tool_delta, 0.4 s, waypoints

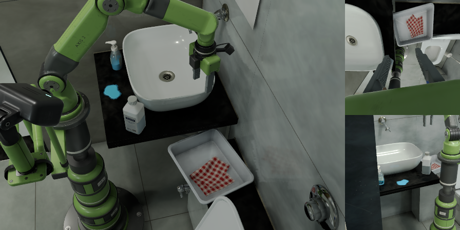R 92 841 853, 0 100 0, 49 0 -87, 62. Camera 1847, 0 76 65, 100 1 0

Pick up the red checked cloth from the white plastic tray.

R490554619500501468481
